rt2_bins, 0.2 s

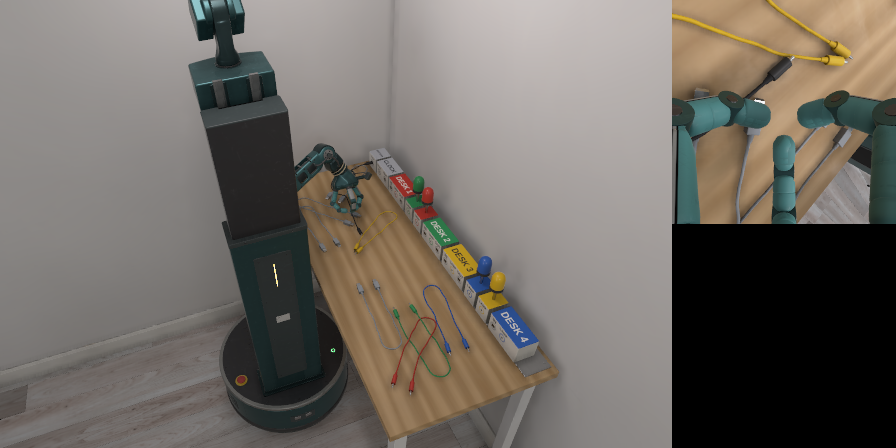R 77 -345 66, -57 2 -82, -38 88 28, 24, tips 0 -21 136, 18 10 136, -17 10 136. Base. Camera -1259 141 1287, 71 -23 -67, -34 -94 -4

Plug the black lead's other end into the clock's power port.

0 120 125 123 128 129 129 213 128 128 128 128 128 128 128 128 128 128 128 128
